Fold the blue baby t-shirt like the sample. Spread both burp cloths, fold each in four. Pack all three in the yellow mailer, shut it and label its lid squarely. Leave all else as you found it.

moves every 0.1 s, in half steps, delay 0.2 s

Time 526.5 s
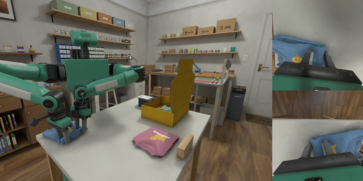C515 R412597393501599511412496546039e326507387 L424595414492599493588504453042e504524469

hold
hold
hold
R500504500500500500493 L504508502499500496493
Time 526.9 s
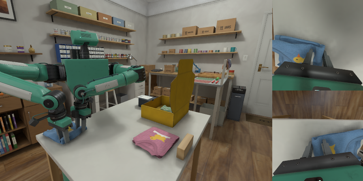C515 R413597393501599510412496547033e326507387 L424595414491599493589504454033e504524469

hold
hold
R501506502
R501506502499500498492 L504510502499500498492
hold
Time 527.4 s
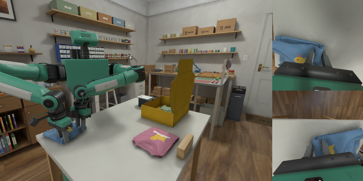C515 R412597393501599511412496547027e326507387 L424595414492599493589504454027e504524469

R500506500500500500492 L506508500500500497491
hold
R501506502502500499492 L504510502500500497492
hold
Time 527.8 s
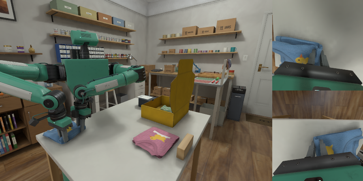C515 R413597393501599510412496547015e326507387 L424595414492599492588504454015e504524469

R498506501499500498495 L504510502500500497493
R498506501499500498495 L504510502500500497493
R498506501500500500495 L504510502500500497494
R498506501501500502495
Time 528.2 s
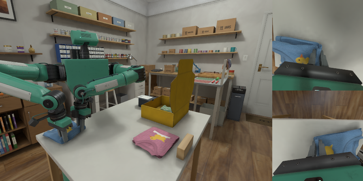C515 R413597393502599511411497546009e326507387 L424595414492599492588504453012e504524469

R500506503498500501495
hold
R498506501500500500500
hold
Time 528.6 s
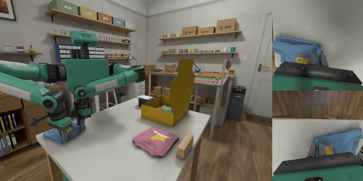C515 R413597393502599511411497546009e326507387 L424595414492599492588504453013e504524469

hold
hold
R497490503 L503494503
R495472504499500498500 L501476504499500496500e496476498
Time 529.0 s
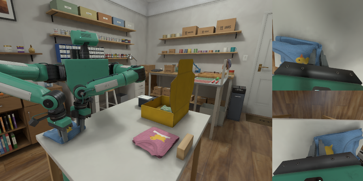C515 R413597393502599511411497546009e326507387 L424595414492599492588503453013e504524469

R497456505 L498460504
R497448505499500498500 L495448507497500497500
R497452505499500498500 L497450505
R498462504 L498462504500500497500
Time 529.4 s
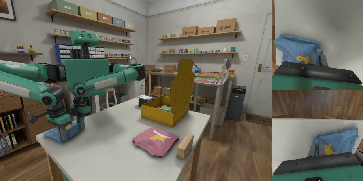C515 R412593393503599510411498546008e324505389 L424591414494599492588502453011e504520469

R500478503499500498500 L498478501
hold
hold
hold
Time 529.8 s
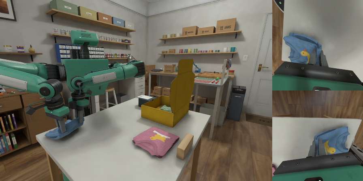C515 R412585394504599509411499546008e321503390 L423583415496600491588500453011e503516469

R500498503
hold
L500500506
hold
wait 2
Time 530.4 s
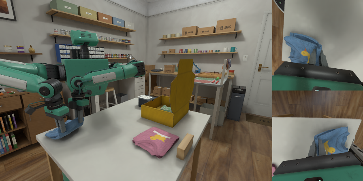C515 R412585394504599509411499546008e321503390 L423583415496600491588500453011e503516469

hold
R492482507 L492480507
R485462510 L485462510
R479446513 L478448514
R478440514e473480515 L476440515e487466498
R478438514e472478516 L479436513e486462499
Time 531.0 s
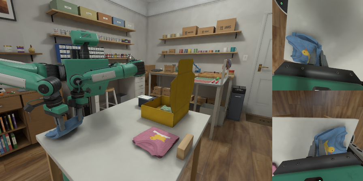C515 R411583394504599509411499546008e318502391 L422581415496600492588500453011e503514468

R479438516 L482436513
R482440516500504500500 L486440512500502500500
R485442516500508500500 L489444512500506500500
R485444516500508500500 L492444509500508500500
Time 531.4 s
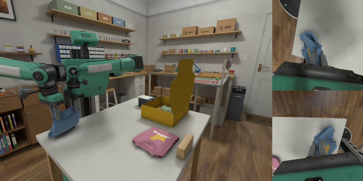C515 R406570396504599509411500546008e312498395 L417569418496600491588500453011e500506468

R486446515501508502500 L494444511501508502500
R491444514501508502500 L497444508500508500500
R496442511500508500500e495478510 L501444507500508500500e498472507
R505438509500510500500e504472507 L510440505500510500500e502472511
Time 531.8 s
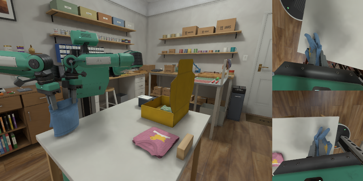C515 R402557399505599509414500551008e307496397 L415555420495600492586500449011e499501469

R514434507500512500500e512470505 L518436503498514501500e510476515
R522436507500514500500e524468503 L531436499498514501500
R527438506500514500500 L540438497500514500500
R527444506500514500500 L537444497500514500500
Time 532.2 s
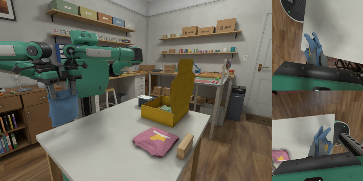C515 R403544401505599509418499557008e307490399 L416543421494600492582500442011e500495471

R521458506500512500500 L530458498500512500500
R511476504500508500500 L516476500500508500500
hold
R500498503
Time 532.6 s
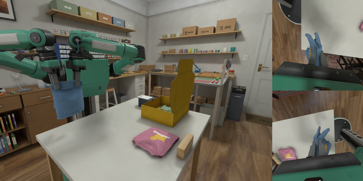C515 R408533401506599508424499565008e312484400 L424532420493599492576500435011e504492475

hold
hold
hold
R501498504
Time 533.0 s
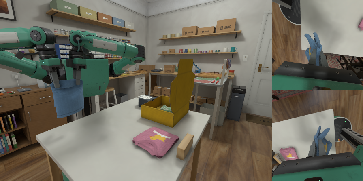C515 R408532401506599509425499566008e313484400 L424531419493599492575500434011e504492475

hold
R501498504
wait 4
B499505505
B498517516
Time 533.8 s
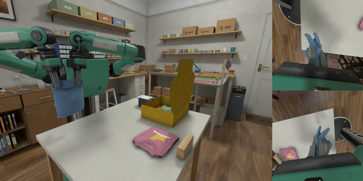C515 R408532402506599509425499566008e313484400 L424531419493599492575500434011e504492475

B496532529
B493545541
B491555551
B490559555
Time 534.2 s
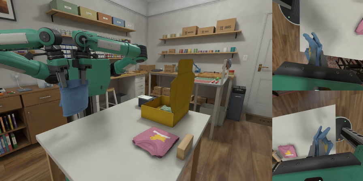C515 R418533406506599509422499563008e324483401 L433531425494600493578500437011e512492485

B491558554
B492551548
B494541539
B496527527
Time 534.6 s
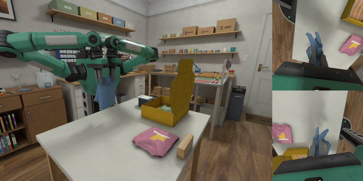C515 R451532427504599509414499552008e361483410 L464531448494599491585500448011e534492521

B498512512
hold
hold
hold
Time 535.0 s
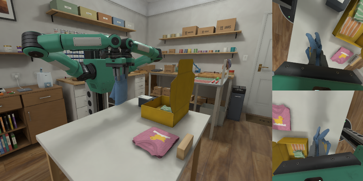C515 R473532445503600509410499543008e380484416 L483531467495599490590500457011e543492541

hold
hold
hold
hold
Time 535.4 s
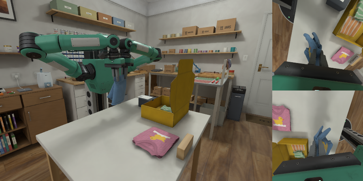C515 R472533444504599510410499543008e380484416 L482531465496600491590500457011e543492541

hold
hold
hold
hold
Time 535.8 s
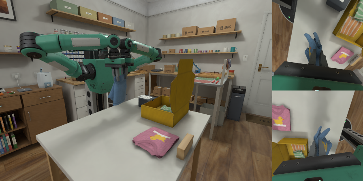C515 R472533444504599510410499543008e380484416 L482531465496600491590500457011e543492541

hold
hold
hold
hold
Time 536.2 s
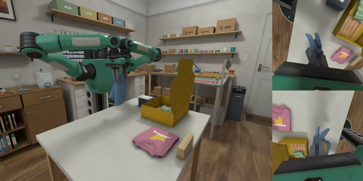C515 R472532444504599510410499543008e380484416 L482531465496599491590500457011e543492541

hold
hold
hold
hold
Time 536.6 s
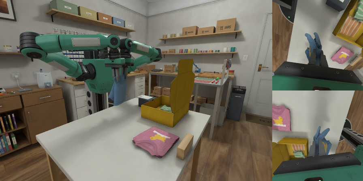C515 R472532444504599510410499543008e380484416 L482531465496599491590500457011e543492541

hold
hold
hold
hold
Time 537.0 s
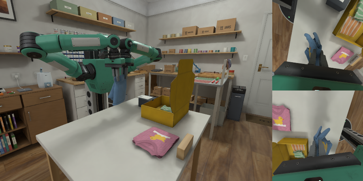C515 R472532444504599510410499543008e380484416 L482531465496599491590500457011e543492541

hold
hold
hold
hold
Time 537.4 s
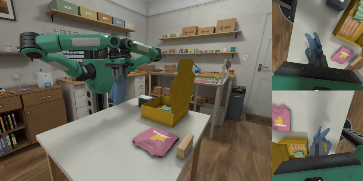C515 R472532444504599510410499543008e380484416 L482531465496599491590500457011e543492541

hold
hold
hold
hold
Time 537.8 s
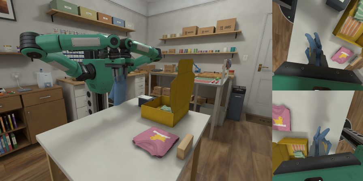C515 R472532444504599510410499543008e380484416 L482531465496599491590500457011e543492541

R522496513500502500500 L523498512500502500500
R545496522500506500500 L548496519500506500500
R567496529498506501500 L572494528498506501500
R576494532499506498500 L582494530500506500500
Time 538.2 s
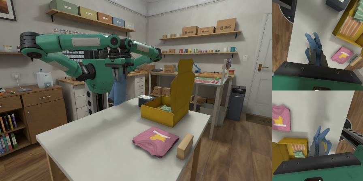C515 R472532444504599510410499543008e382483416 L482531466496600491590500457011e544492542

R581494535499508498500 L588494532500506500500
R583494534499508498500 L588494532500506500500e539510557
R584494533499506498500e588476525 L590494530500506500500
R586496532499506498500e586480526 L590496528500506500500
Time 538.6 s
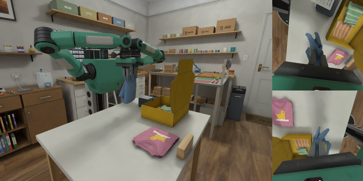C515 R489532451504599509412499548008e398477418 L500530471495599491588500452011e553495552

R585498527499506498500e583488526 L589498523499506498500
R585498524499506496500 L592500521500506497500
R589500523499508496500 L595500518499506496500
R595500521497508497500 L599500517497506497500
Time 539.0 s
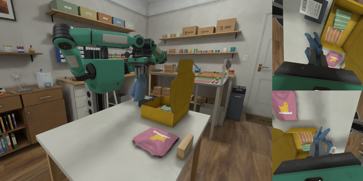C515 R507531456504600509415499552008e416473424 L519530477494599491585500448011e560498564

R596500520497506497500 L602500514497506497500
R592502518499506496500 L600504514499508498500
R583504513498506494500 L589504510499508496500
R573504511496506495500 L576504508499506496500e506504516
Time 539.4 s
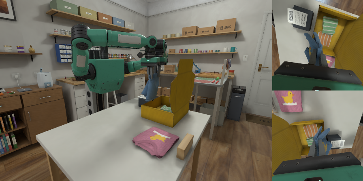C515 R527532461506600507417501556008e434473431 L541530480496599490583498444011e564501572

R556504507497508497500 L558504505499506496500
R541508504499508496500 L544508504497506497500
R526520499 L527522500
R514536498 L514536498
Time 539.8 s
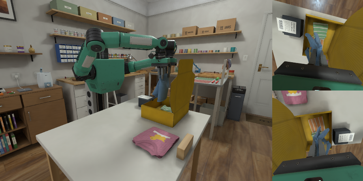C515 R542533463508600506420503560008e448475438 L557531481497599490580497440011e566503576

R509552495 L507552496
R507562496 L506562498
R504560499 L504560499
R500548503 L500548503e504522502
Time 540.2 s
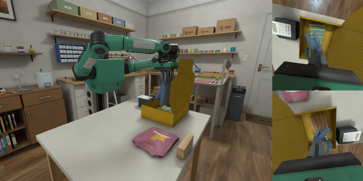C515 R548541462509599505421504562008e451479439 L563539481497599489579495439011e567507577

R481530514501500502500 L482530516501502502500
R463516527503500503500 L461516528503502503500
R451508535504500505500 L451506538504500505500
R452504536504500505500 L451504538505500506500
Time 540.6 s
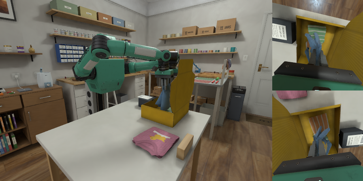C515 R548552463509599506421503562008e453483437 L562550482497599489579496438011e569512579

R470502523 L470502523
R487500509 L488500508
hold
L497498500
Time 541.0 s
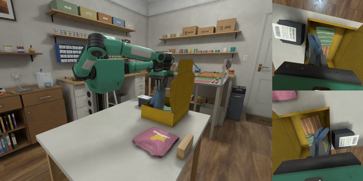C515 R539553470507599508421500562008e449482435 L554551489494599492579499438011e570514584

hold
hold
R497498500
L497496500
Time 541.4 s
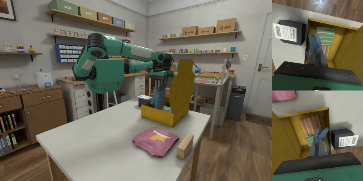C515 R539553470506599508421500562008e449482435 L554551489494599492579500438011e570514584

hold
R497498500
hold
hold
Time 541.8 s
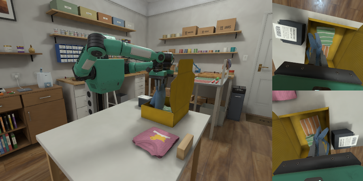C515 R539553470506599508421500562008e449482435 L554551489494599492579500438011e570514584

hold
hold
hold
R498518501503502503500 L497518500503500503500
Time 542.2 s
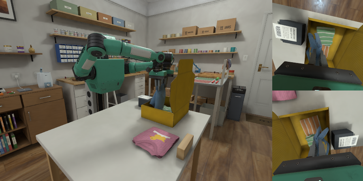C515 R539553470506599508421500562008e448482435 L554551489494599492579500438011e570514583

R500536500504502507500e518520503 L497536500504500505500
R506544495 L506544495
R514538488 L513540491
R518536481 L521534484e498516486
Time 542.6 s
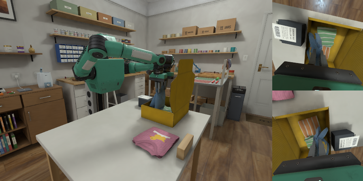C515 R539557470504599510422497562008e450484435 L553555488492599493579502438011e570516583

R526534478500500497500 L524534479e496512477
R529536475499500496500 L529538475499500498500e496514480
R530540474496500495500 L530540474496500495500
R533538474495500494500 L533540474495502494500
